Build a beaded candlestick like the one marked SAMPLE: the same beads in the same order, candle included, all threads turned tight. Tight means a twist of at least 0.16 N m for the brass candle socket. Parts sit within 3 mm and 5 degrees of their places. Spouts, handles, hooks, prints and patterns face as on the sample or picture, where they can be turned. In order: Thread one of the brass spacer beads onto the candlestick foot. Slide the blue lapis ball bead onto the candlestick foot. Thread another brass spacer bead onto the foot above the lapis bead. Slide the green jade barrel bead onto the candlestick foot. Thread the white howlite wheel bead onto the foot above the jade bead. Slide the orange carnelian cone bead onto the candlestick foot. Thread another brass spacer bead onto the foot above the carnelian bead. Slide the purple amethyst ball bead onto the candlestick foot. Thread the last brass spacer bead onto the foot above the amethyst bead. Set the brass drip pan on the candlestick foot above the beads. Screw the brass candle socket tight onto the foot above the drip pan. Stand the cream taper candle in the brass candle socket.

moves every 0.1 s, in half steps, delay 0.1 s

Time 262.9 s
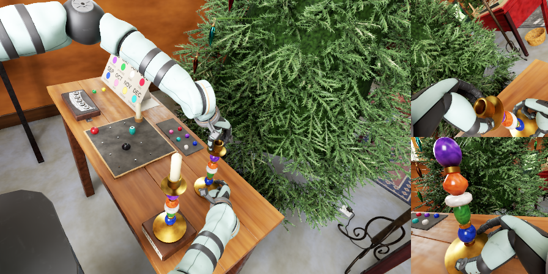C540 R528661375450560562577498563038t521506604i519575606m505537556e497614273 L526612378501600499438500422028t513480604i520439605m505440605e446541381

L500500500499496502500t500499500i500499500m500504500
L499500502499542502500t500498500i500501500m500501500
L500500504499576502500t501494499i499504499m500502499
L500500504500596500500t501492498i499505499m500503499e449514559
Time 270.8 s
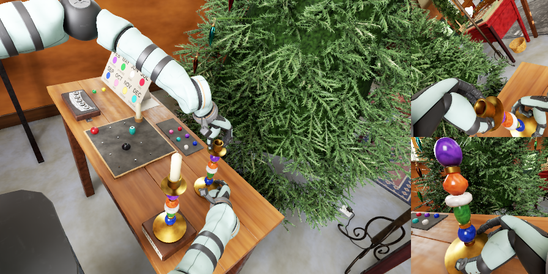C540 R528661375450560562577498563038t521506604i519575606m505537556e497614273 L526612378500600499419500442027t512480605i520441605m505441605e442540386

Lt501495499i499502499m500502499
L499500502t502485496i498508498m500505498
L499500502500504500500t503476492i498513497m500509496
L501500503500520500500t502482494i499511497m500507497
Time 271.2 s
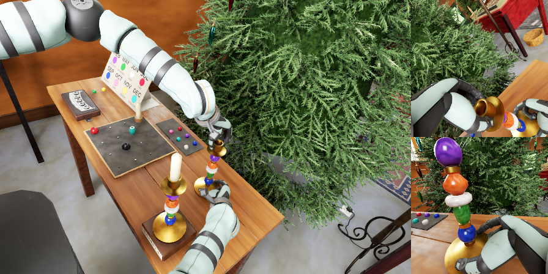C540 R528661375450560562577498563038t521506604i519575606m505537556e498614273 L526612378500600500424500435024t512478604i520441605m505443605e442540385

L501498503497540501500t502482495m500508498
L501498503497560501500t502481494i499512497
L502500501500574500500t501478493i498513497m500509497
L502500501500582500500t499476491i498514496m500510496
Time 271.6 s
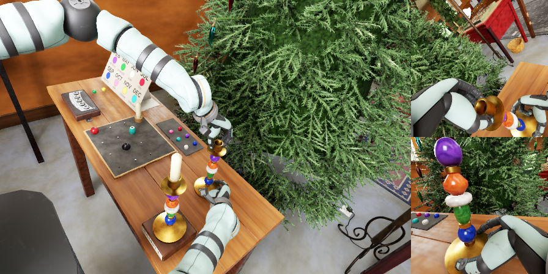C540 R528661375450560562577498563038t521505604i519575606m505537556e498614273 L526612378499600500406499465023t515478604i520441605m505443605e437544391

L502500501500582500500t499481494i498511497m500508497
L502500501500568500500t500494498i500504499m500503499
L502498501500552500500t501501500i501500500m500499500
L502500501500530500500t500501500i501499500
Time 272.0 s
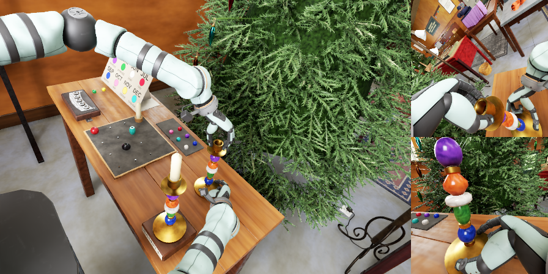C540 R528661375450560562577498563038t521505604i519575606m505537556e498614273 L526612378499600500401499514023t515478604i520441605m504443605e434551394

Lt499502500i500498500m501498500
Lt499502500i500497500m500498500
Lt499503500i500496500m500496500
Li500498500
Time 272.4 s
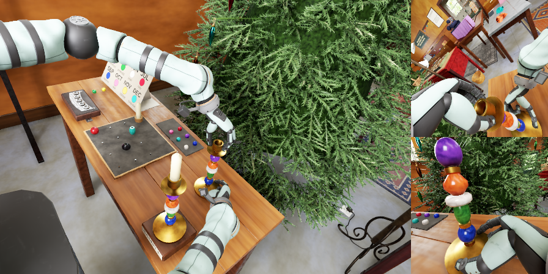C540 R528661375450560562577498563038t521506604i519575606m505537556e498614273 L526612378499600500404500526031t516481604i521437605m504440605e434555394

L502498501500498500500t499503500i499500500
L502498501500482500500t498502500m501499500
L499500502500460500500
L499500502500440500500
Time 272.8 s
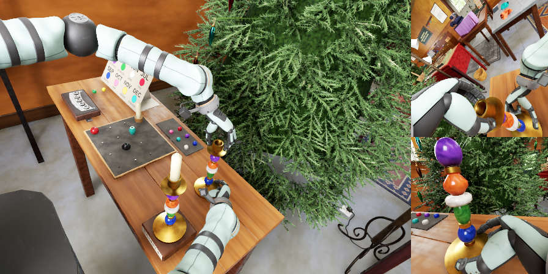C540 R528661375450560562577498563038t521505604i519575606m505537556e498614273 L526612378500600500401500512035t514484605i520437605m505437605e434551394

L500498500500426500500e523438477
L500498500500418500500
L502498501500418500500t499497500i500503500m500503500
L502498501500432500500t499495500i500505500m500505500
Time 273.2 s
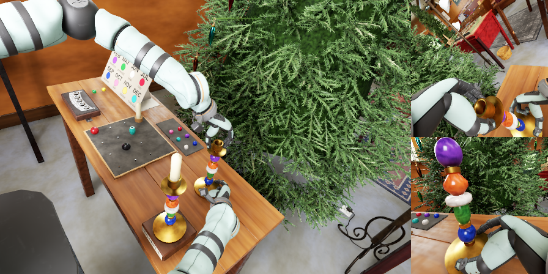C540 R528661375450560562577498563038t521506604i519575606m505537556e498614273 L526612378500600500411500455034t513484605i520438605m505438605e439540388

L502500501500448500500t499495500i500505500m500505500
L502500501500470500500t500495500i501500500m500505500
Lt500501500i500499500m500505500
Lt501495499i499504499m500503499
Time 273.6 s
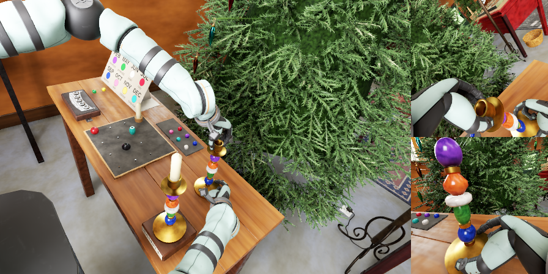C540 R528661375450560562577498563038t521506604i519575606m505537556e497614273 L526612378500600500424500435027t512480605i520440605m505442606e443539384

L499500502499504502500t502484496i499509498m500507497
L500500500499520502500t502480494i499511498m499509496
L502500501498540499500e482504523
L501500503498560499500i499511497m500510496
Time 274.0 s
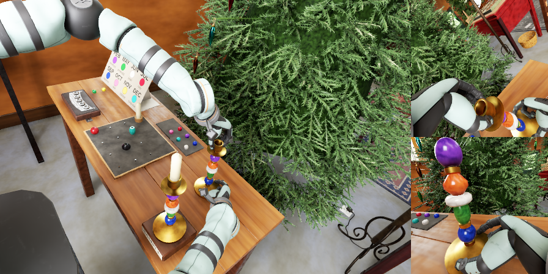C540 R528661375450560562577498563038t521506604i519575606m505537556e498614273 L526612378500600500415500447023t513478604i520441605m504443605e441540386

L501498503500574500500t501479493i498512497m500511496
L504500502500582500500t499477492i498514496m500512496
L504500502500582500500t499482494i498511497m500509497
L502498501500568500500t499493498i500503499m501503499
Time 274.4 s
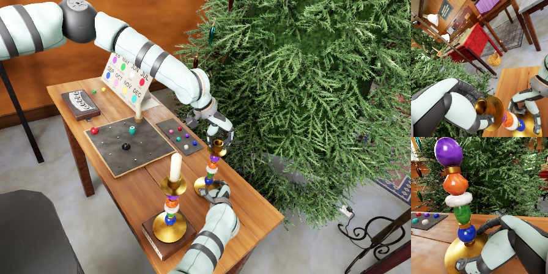C540 R528661375450560562577498563038t521505604i519575606m505537556e498614273 L526612378499600500400499502022t516478604i520442605m504444605e435547393

L502498501500550500500t499500500i501499500m501499500
L502500501500516500500t499501500i501498500m501498500
L500500500500480500500t498501500i500498500m500497500
L500500500500454500500t499501500i500497500m500497500
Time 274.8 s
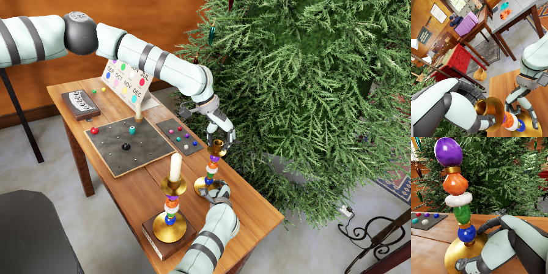C540 R528661375450560563577498563038t521505604i519575606m505537556e498614273 L526612378499600500401500515028t516480605i521440605m505441605e434551394

L500500500500442500500t497499500i499504500m501500500
L501498503500448500500t497500500m501500500
L501498503500460500500i499506500e514468482
L501498503500478500500t499495499i499502499m500502499
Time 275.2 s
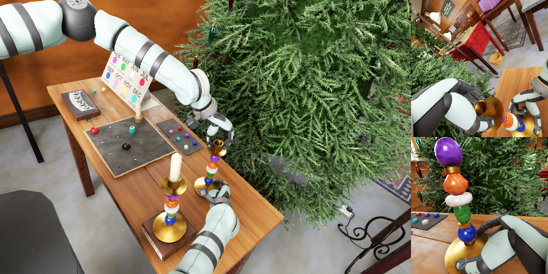C540 R528661375450560563577498563038t521506604i519575606m505537556e497614273 L526612378500600499402500478028t513481605i520441606m505440605e437542391

Lt501486497i499506498m500506498
Lt502480494i499509497m500509497
L501500503500502500500t502484496i499508498m500507498
L501500503500514500500t502482495i499510498m500507498
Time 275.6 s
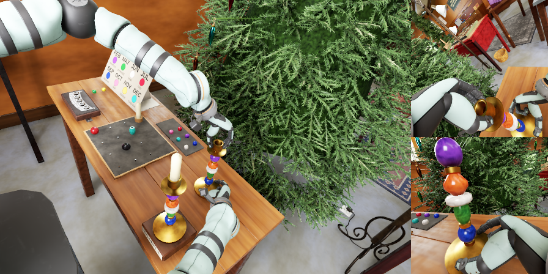C540 R528661375450560562577498563038t521506604i519575606m505537556e497614273 L526612378500600500403500476024t513478604i520442605m506442605e437541390

L501500503500530500500
L501500503500548500500
L501500503500558500500
L504500502500552500500t499482494i498511497m500508497
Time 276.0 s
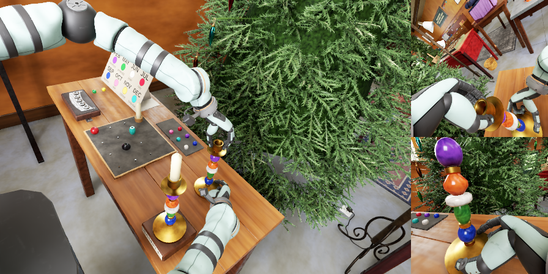C540 R528661375450560562577498563038t521506604i519575606m505537556e497614273 L526612378500600500400500508023t516477604i521441606m505442605e435547393

L502500501500542500500t498479493i498512497m500509497
L502500501500524500500t498477491i498513496m500510496
Lt498476491i498514496
L503500499500502500500t497476491
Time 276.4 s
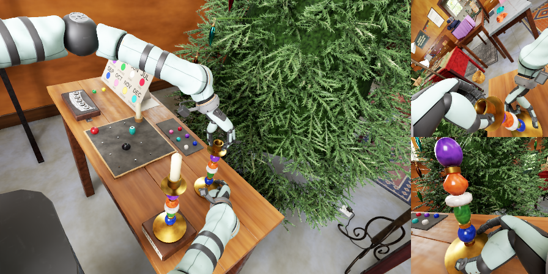C540 R528661375450560563577498563038t521506604i519575606m505537556e497614273 L526612378500600500404500526023t517477604i520442605m505443605e434553394

hold
Lt497481494i499510497m500508497
Lt499494498i500504499m500503499
Lt500501500i500499500m500499500
Lt500501500i500499500m500498500
Lt500501500i500498500m500498500
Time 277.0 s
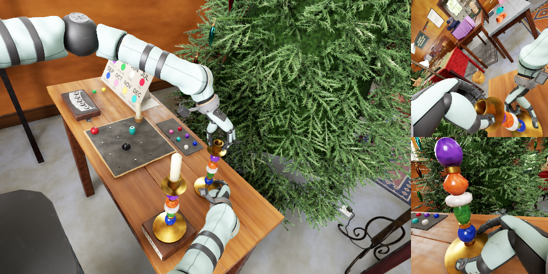C540 R528661375450560563577498563038t521506604i519575606m505537556e497614273 L527612378500600500404500527026t517479605i520441605m505442605e434553394

Lt500501500i500497500m500498500
Lt499505500i500496500m500495500
Lt497505500
Lt497504500i500499500m501498501
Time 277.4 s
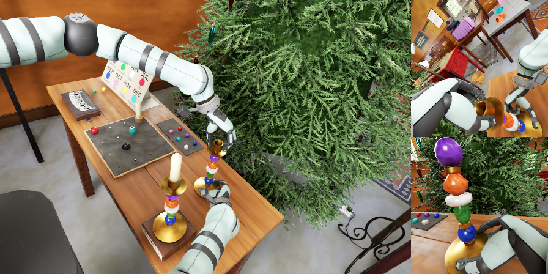C540 R528661375450560563577498563038t521506604i519575606m505537556e497614273 L527612378500600500404500527033t517483605i520437605m505438605e434553394

Lt497501500
hold
hold
L501488503
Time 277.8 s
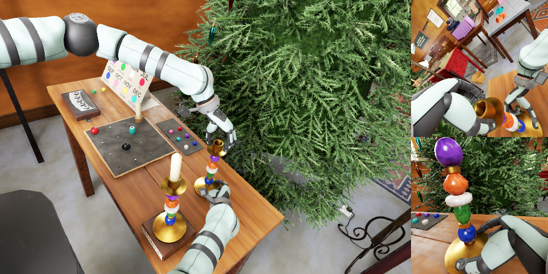C540 R528661375450560563577498563038t521506604i519575606m505537556e497614273 L527612378500600500404500527035t513485605i520437605m506437606e434553394

L498476504m500499500
L492468509500498500500
L482466523500496500500
L464480543499494502500
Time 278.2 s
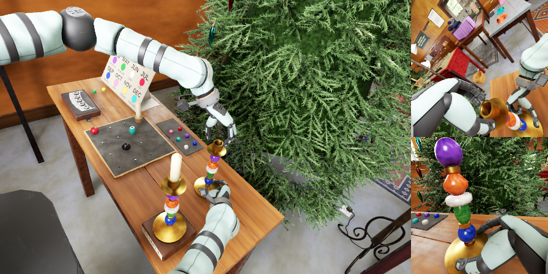C540 R528661375450560563577498563038t521506604i519575606m505537556e497614273 L525607379500600500403500526036t513485605i520437605m506436606e433550395

L448498561499492502500e448484535
L437508571500490500500
L432510578500490500500
L430510579499490502500
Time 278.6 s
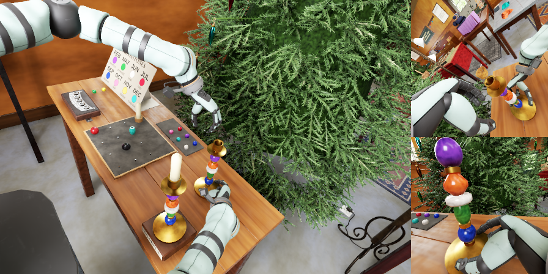C540 R528661375450560563577498563038t521506604i519575606m505537556e497614273 L511607395500600500402500519036t513485605i520437605m506436606e418547404

L430510579499488502500
L432512578499488502500
L432516578499490502500
L433520576500490500500e437504515
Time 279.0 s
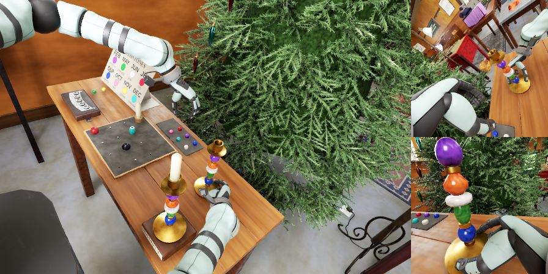C540 R528661375450560562577498563038t521506604i519575606m505537556e497614273 L496609412500600499401500510036t513485605i520437605m506436606e403549410

L433524576500488500500
L433528576499488502500
L434532574501488503500
L436536573502488501500
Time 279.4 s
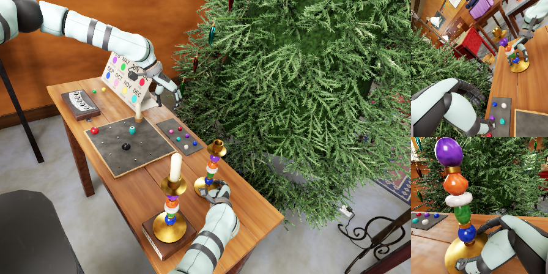C540 R528661375450560562577498563038t521506604i519575606m505537556e498614273 L480616428500600500400500501036t513485605i520437605m506436606e390552412

L439540572500490500500
L436542573500490500500
L437542571500488500500
L439542572500488500500e479524498
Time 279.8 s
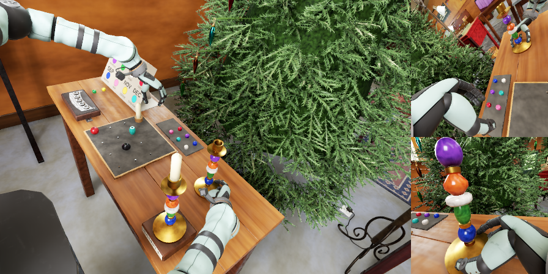C540 R528661375450560562577498563038t521506604i519575606m505537556e498614273 L466625444500600499400500493036t513485605i520437605m506436606e382558412

L440542570501488503500
L446538562501490503500
L454532552500492500500
L469522537500494500500
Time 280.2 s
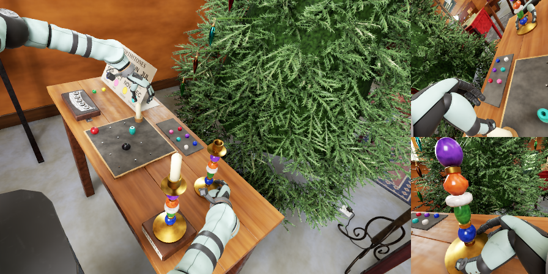C540 R528661375450560562577498563038t521506604i519575606m505537556e498614273 L453633457500600499401500485036t513485605i520437605m506436606e380564411

L482514523502496501500
L493506510
hold
hold
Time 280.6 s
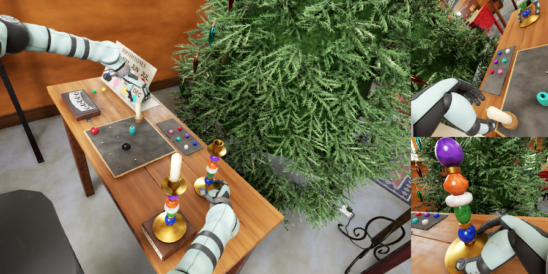C540 R528661375450560562577498563038t521506604i519575606m505537556e498614273 L450635460500600500401500484036t513485605i520437605m506436606e380566411

hold
hold
L506498500
hold
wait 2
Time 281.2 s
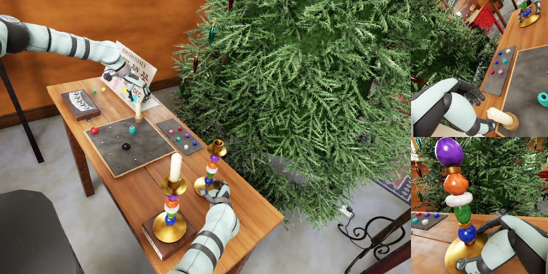C540 R528661375450560562577498563038t521506604i519575606m505537556e498614273 L451635460500600500401500484036t513485605i520437605m506436606e380566411

L503508499
L503518499
L503522499
L503524499t500497500i500503500m500504500
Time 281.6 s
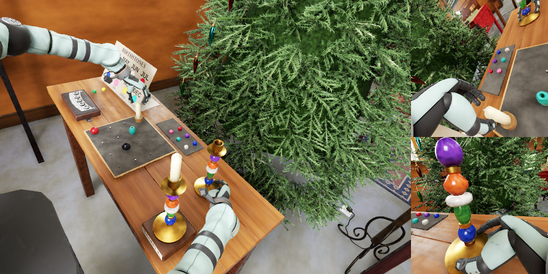C540 R528661375450560562577498563038t521506604i519575606m505537556e498614273 L451638460500600500401500484036t513485605i520437605m506436606e381568410

L504522500t500495500i500505500m500506500
L504516502t500495500i500505500m500506500
Lt499495500i500505500m500506500
Lt499496500i500505500m500506500
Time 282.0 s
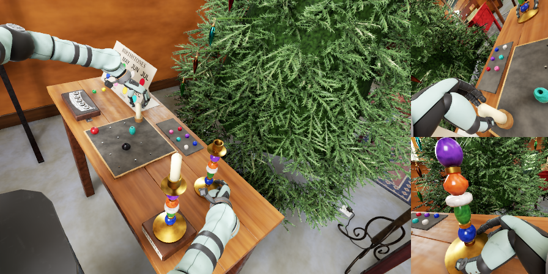C540 R528661375450560562577498563038t521506604i519575606m505537556e498614273 L451642460500600500401500484024t513479605i520442605m506443606e382571410

Lt500496500i500505500m500506500
L503500499500498500500t500496500i500506500m500506500
Lt500495500i500506500m500506500
Lt500499500i499501500m500502499
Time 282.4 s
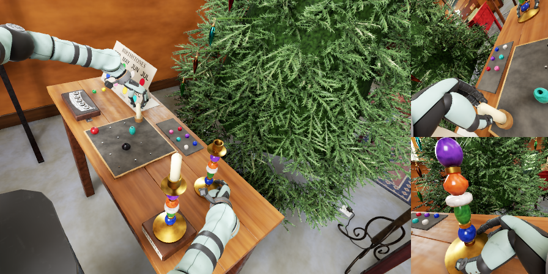C540 R528661375450560562577498563038t521506604i519575606m505537556e498614273 L451642460500600500401500483016t513477605i521448606m506449606e382571410

Lt501494498i499502499m500502498
Lt501489496i499503498m499504497
Lt501487496i499505498m499505497
Lt501489497
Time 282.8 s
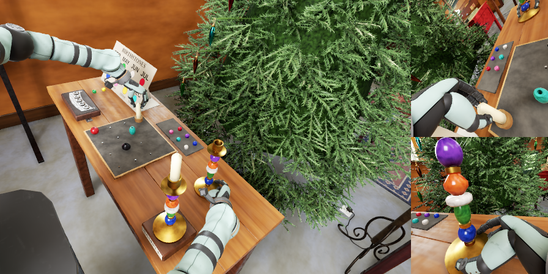C540 R528661375450560562577498563038t521506604i519575606m505537556e498614273 L451642460500600500401500483014t513475604i520447605m505449605e382571410

L504492502i499506498
L502480501
L504464500
L506444496e486458507
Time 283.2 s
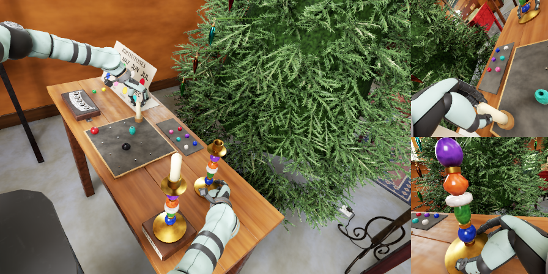C540 R528661375450560562577498563038t521506604i519575606m505537556e498614273 L451638460500600500401500483014t513475604i520448605m505450605e381568410

L519434482e486448507
L537436464e495448507
L555444447
L567452435
